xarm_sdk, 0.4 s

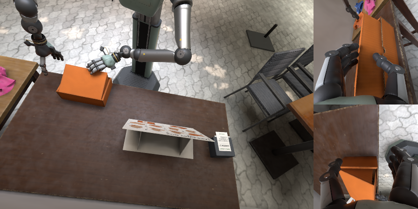R 616 -296 138, 12 2 -99, -97 -23 -12, 119, tips 0 -70 145, 23 67 147, 0 67 147, -23 68 146. L 538 -81 136, 73 -59 -33, -49 -13 -87, 34, tips 0 27 144, 23 -25 146, 0 -25 147, -23 -27 147. Base. Camera 999 395 883, -49 -4 -87, -36 92 16
right.set_servo_cartesian([615.6, -295.7, 138.4, -173.2, -0.3, -76.6])
right.set_gripper_position(803)
right.move_thumb(0.0, -69.6, 144.9)
right.move_index(23.0, 67.3, 146.6)
right.move_middle(0.0, 67.2, 146.7)
right.move_ring(-23.0, 67.9, 146.3)
left.set_servo_cartesian([538.3, -81.4, 135.8, -110.7, -22.4, -120.8])
left.set_gripper_position(231)
left.move_thumb(0.0, 26.6, 144.4)
left.move_index(23.0, -24.5, 146.2)
left.move_middle(0.0, -25.5, 146.7)
left.move_ring(-23.0, -26.7, 146.9)
base.move(0.0, 0.0, 0.0)

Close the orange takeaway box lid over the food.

right.set_servo_cartesian([615.6, -295.6, 138.3, -173.2, -0.3, -76.6])
right.set_gripper_position(802)
right.move_thumb(0.0, -69.5, 144.9)
right.move_index(23.0, 67.0, 146.6)
right.move_middle(0.0, 67.1, 146.7)
right.move_ring(-23.0, 67.9, 146.4)
left.set_servo_cartesian([530.6, -82.3, 131.2, -124.4, -33.1, -114.3])
left.set_gripper_position(288)
left.move_thumb(0.0, 31.4, 145.2)
left.move_index(23.0, -29.1, 146.7)
left.move_middle(0.0, -29.6, 146.7)
left.move_ring(-23.0, -28.7, 146.9)
base.move(0.0, -0.1, 0.0)
